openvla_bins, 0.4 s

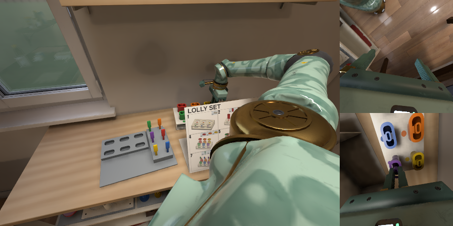R 241 -40 751, -1 74 68, -13 -67 73, 11. L -470 639 217, 0 74 68, -58 55 -60, 110. Base. Head -54 43. Camera 1416, 0 -73 -68

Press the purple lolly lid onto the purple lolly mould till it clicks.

128 136 136 128 129 129 0 128 128 128 128 128 128 255 128 128 128 128 128
